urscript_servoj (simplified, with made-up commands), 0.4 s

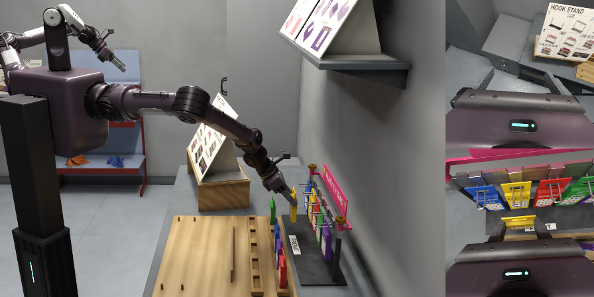R joints 34 100 -68 91 -32 -24 141, 388 -716 150, 32 -55 -77, -86 -51 0, 57. L joints 143 59 -121 97 -54 31 97, 586 221 510, 48 -50 -72, -72 -69 0, 110. Torso joints 850. Base. Camera -929 -1208 827, 81 48 -33, 51 -86 0
right: servoj([0.5962, 1.7524, -1.1949, 1.5835, -0.5556, -0.4183, 2.4549])
right: rq_move(123)
left: servoj([2.5015, 1.0221, -2.1198, 1.6875, -0.9353, 0.5468, 1.6917])
left: rq_move(0)
set_torso([0.850])
set_base([0.000, 0.000, 0.0000])

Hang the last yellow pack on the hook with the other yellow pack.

right: servoj([0.5955, 1.7424, -1.1933, 1.5597, -0.5422, -0.4114, 2.4433])
right: rq_move(130)
left: servoj([2.5008, 1.0211, -2.1196, 1.6867, -0.9349, 0.5468, 1.6920])
set_base([0.000, 0.000, 0.0004])
